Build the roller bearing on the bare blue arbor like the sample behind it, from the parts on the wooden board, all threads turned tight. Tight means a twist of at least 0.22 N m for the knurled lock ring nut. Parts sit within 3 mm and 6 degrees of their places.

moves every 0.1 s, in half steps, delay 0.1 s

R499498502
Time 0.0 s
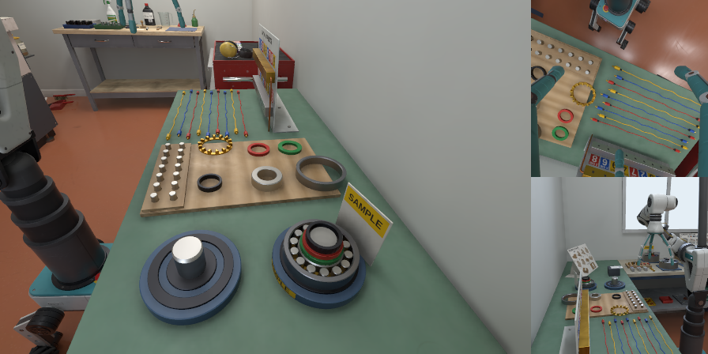C538 R419521444500600500495500600175t500404700i583548700m417548700e417465354

R504508499500508500500t500506500i495497500m505497500
R517522494500518500500t500512500i490494500m510494500
R526534490500532500500t500512500i490494500m510494500
R530540489500542500500t500511500i491495500m509495500
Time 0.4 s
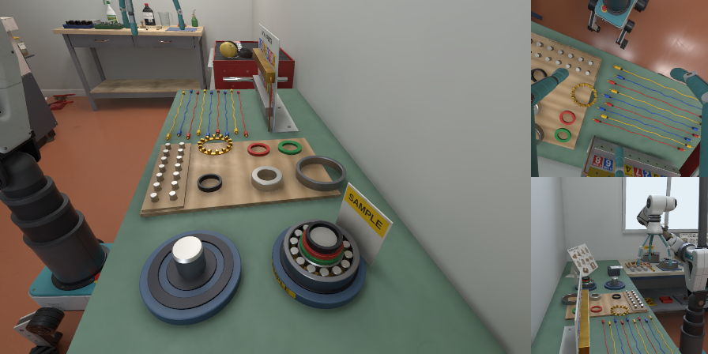C538 R421523444500600500501500600161t500413700i575543700m425543700e417466354

R530542487500548500500t500511500i490495500m510495500
R532542486500550500500t500511500i490495500m510495500e504500483
R536544485500550500500t500502500i497498500m503498500
R537548485500550500500t500510501i488493501m512493501
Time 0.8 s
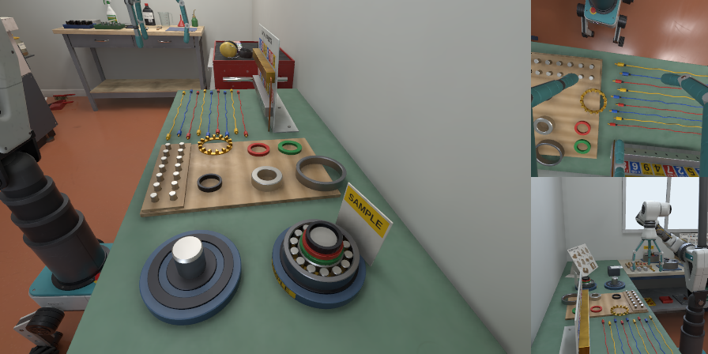C538 R426530441500600500527500596134t500427700i564537700m436537700e419467351

R537550485500550498500t500502500i498498500m502498500
R539550484500550498500t500507501i491495501m509495501
R539550484500550500500t500497499i504502499m496502499
R539550484500550500500
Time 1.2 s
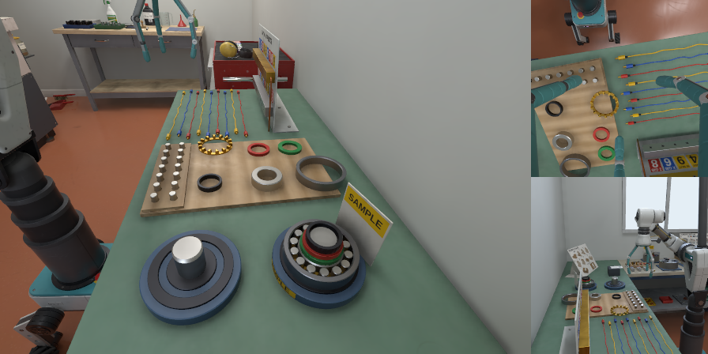C538 R433538438500600500553500585121t500432700i557533701m443533701e420467348

R539550484500550500500e506506490
R539550484500550498500
R537550485500550498500
R537550485500550500500
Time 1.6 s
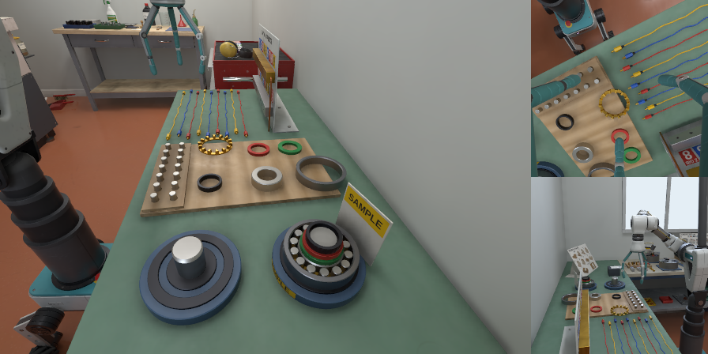C538 R440547435500600500575500567129t500429699i561535700m439535700e421469346

R539550484500550500500
R539550484500550500500
R539550484500550500500e506508499
R539550484500550498500
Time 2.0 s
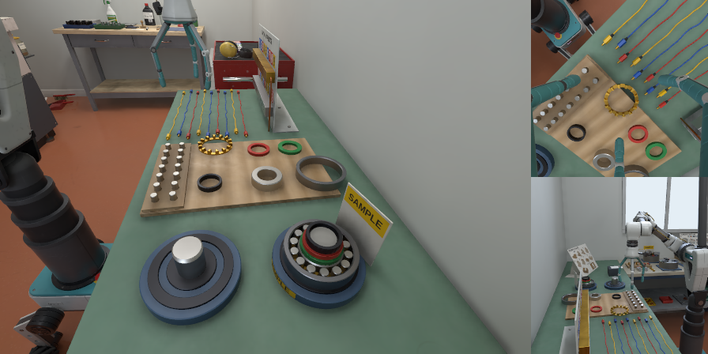C538 R447555433500600500590500543129t500429699i561535700m439535700e422470345

R537548485500550498500
R536548485500550498500
R536546485500550500500
R534542488500550500500
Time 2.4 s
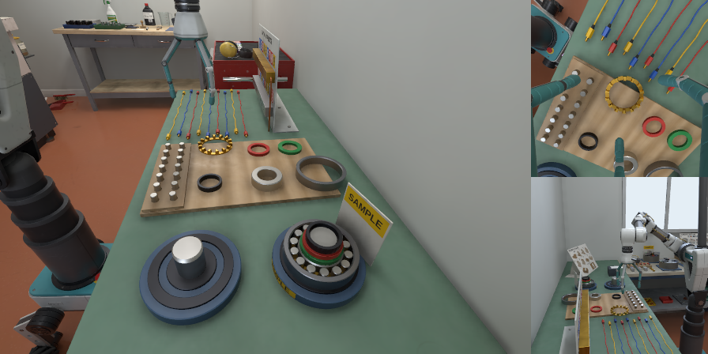C538 R453564430500600500599500516129t500429699i561535700m439535700e423471345

R532540488500548500500
R532540488500544498500e506510507
R526534490500532498500e506510507
R517522494e503506505
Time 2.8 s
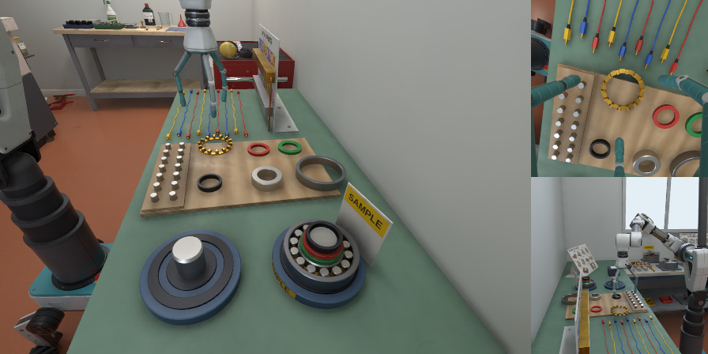C538 R459571427500600500599500489129t500429699i561535700m439535700e424474346

hold
R500500500500502500500
hold
hold
R497498503t500509500i493496500m494503500
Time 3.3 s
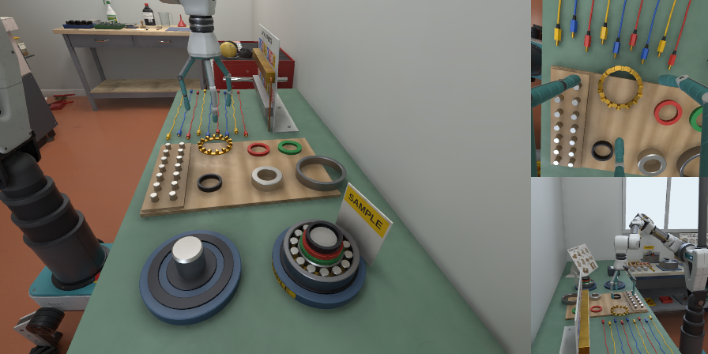C538 R461573427500600500599500484129t500429699i561535700m439535700e424474346

hold
Rt500507500m495503500
Rm496503500
hold
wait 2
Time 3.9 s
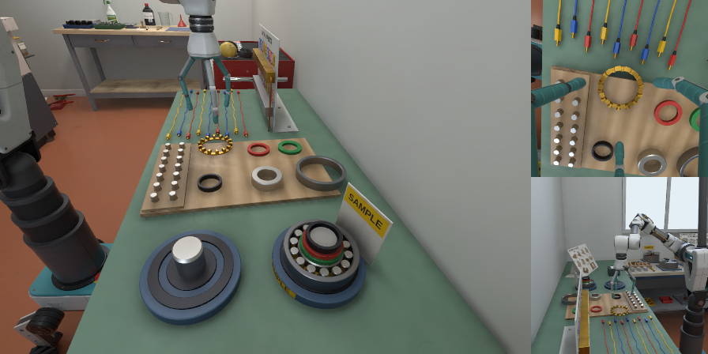C538 R460573427500600500599500484125t500437699i555531699m431540700e424474346

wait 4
R497498503
hold
R497496503
R497496503
hold
hold
hold
R499522502500502500500
R499544502500506500500
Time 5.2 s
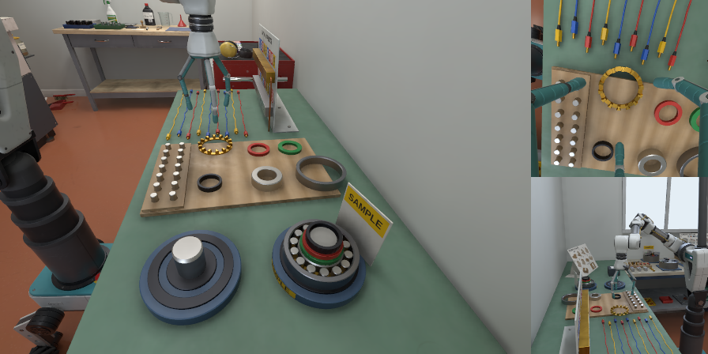C538 R460572427500600500599500484125t500437699i555531699m431540700e424474346

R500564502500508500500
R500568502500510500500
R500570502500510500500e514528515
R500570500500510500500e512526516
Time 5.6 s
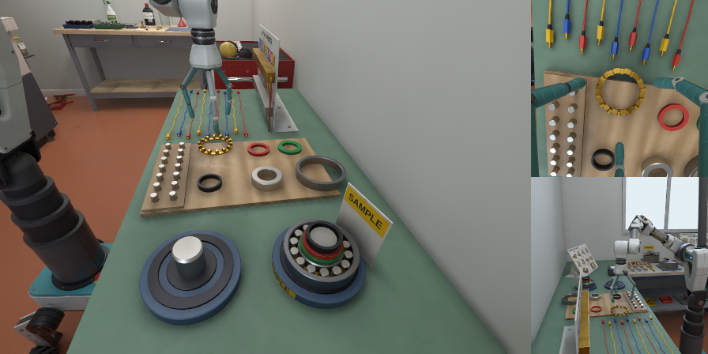C538 R461581427500600500598500480125t500437699i555531699m431540700e426477347

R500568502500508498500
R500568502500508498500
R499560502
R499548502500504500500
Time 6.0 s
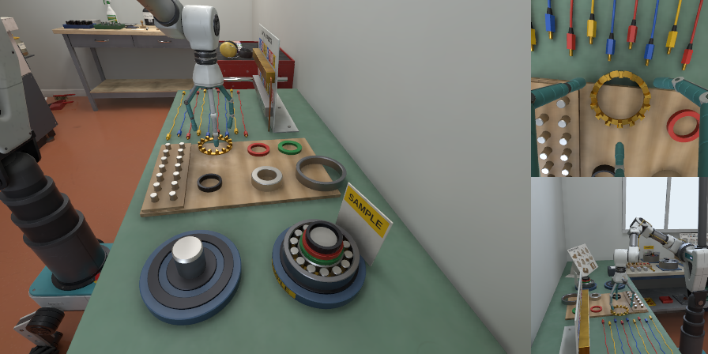C538 R461592427500600500597500475125t500437699i555531699m431540700e428481350

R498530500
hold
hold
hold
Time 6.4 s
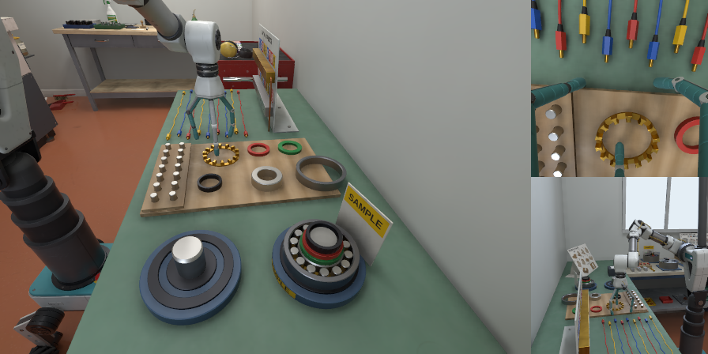C538 R461599427499600500596500473125t500437699i555531699m431540700e430485351

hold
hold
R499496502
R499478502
